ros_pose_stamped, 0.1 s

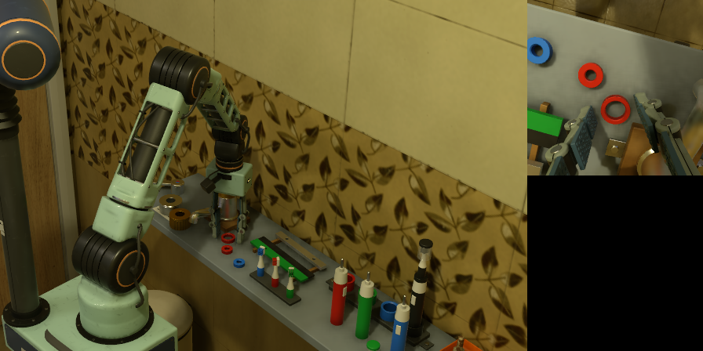R 475 139 25, 0 0 -100, -41 91 0, 48. Base. Camera -740 -1078 1181, 64 58 -50, 69 -73 3
pose: {position: {x: 0.4754, y: 0.1390, z: 0.0254}, orientation: {x: 0.208, y: -0.978, z: -0.001, w: 0.000}}
gripper: {position: 0.0484}
base: {forward: 0.0000, left: 0.0000, turn_left: 0.000}

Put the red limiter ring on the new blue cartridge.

pose: {position: {x: 0.4754, y: 0.1388, z: 0.0255}, orientation: {x: 0.208, y: -0.978, z: -0.001, w: 0.000}}
gripper: {position: 0.0204}
